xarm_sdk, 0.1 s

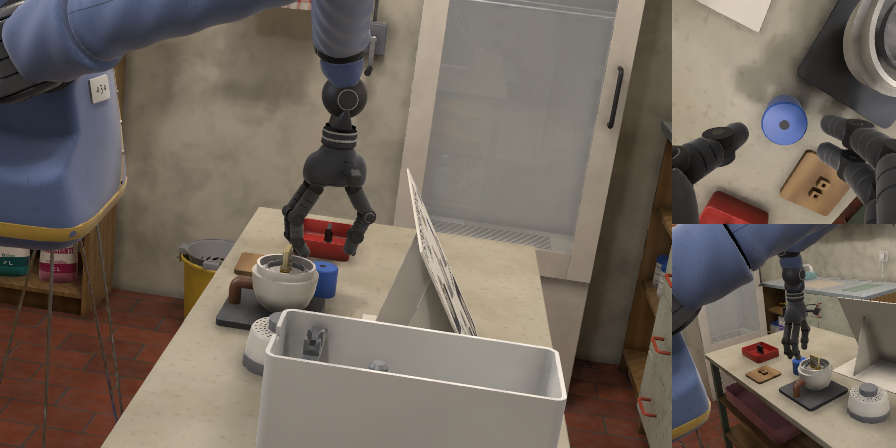R 564 -33 872, -1 -1 -100, -91 -41 1, 69, tips 0 -46 177, 15 45 178, -15 45 178. Camera 624 -1886 1493, -2 95 -30, 99 6 11
arm.set_servo_cartesian([564.3, -33.5, 871.7, 179.4, -0.5, -65.8])
arm.set_gripper_position(384)
arm.move_thumb(0.0, -46.4, 176.6)
arm.move_index(15.2, 44.8, 178.3)
arm.move_middle(-15.2, 44.9, 177.9)

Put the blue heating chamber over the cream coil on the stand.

arm.set_servo_cartesian([563.5, -33.7, 861.6, 180.0, -0.3, -65.9])
arm.move_thumb(0.0, -46.4, 176.9)
arm.move_index(15.2, 45.2, 178.4)
arm.move_middle(-15.2, 44.3, 178.4)
